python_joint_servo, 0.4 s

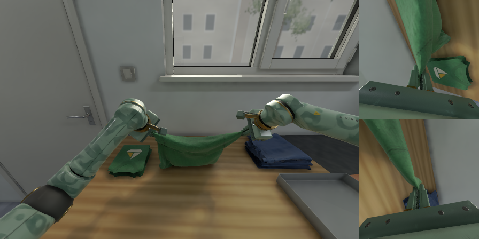R joints 110 54 -92 99 -132 76 -62, 641 -287 233, 65 6 -76, 76 -2 65, 4. L joints 72 17 -39 97 71 -120 137, 646 120 229, 68 -9 -73, -56 58 -59, 6. Torso joints 288. Base. Head 0 25. Camera 179 0 516, 91 0 -43, 0 -100 0
right.servo_j([1.918, 0.951, -1.612, 1.726, -2.302, 1.327, -1.079])
right.gripper.move(0.004)
left.servo_j([1.249, 0.304, -0.687, 1.701, 1.237, -2.100, 2.386])
left.gripper.move(0.006)
torso.move(0.288)
base.move(0.000, 0.000, 0.000)
head.move(0.000, 0.438)

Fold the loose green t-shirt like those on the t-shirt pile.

right.servo_j([1.903, 1.004, -1.657, 1.849, -2.306, 1.419, -1.056])
left.servo_j([1.176, 0.336, -0.712, 1.818, 1.409, -2.285, 2.604])
left.gripper.move(0.007)
